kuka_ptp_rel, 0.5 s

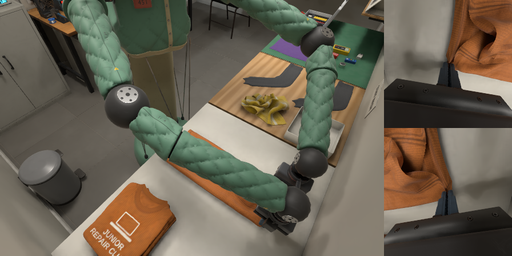R joints 75 0 -99 45 87 -79 -74, 938 108 817, -9 -5 -99, 85 51 -11, 3. L joints 67 38 -85 80 79 -79 -18, 860 238 817, -9 -6 -99, -85 -51 10, 3. Torso joints 773. Base. Camera 1057 -200 1586, -60 24 -77, 37 93 0

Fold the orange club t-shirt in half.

R: PTP_REL {A1 1.20, A2 2.22, A3 0.77, A4 4.74, A5 -0.64, A6 0.17, A7 2.34}
R: GRIP(0.4)
L: PTP_REL {A1 0.96, A2 0.77, A3 0.34, A4 2.31, A5 -0.66, A6 -1.14, A7 1.61}
L: GRIP(0.0)
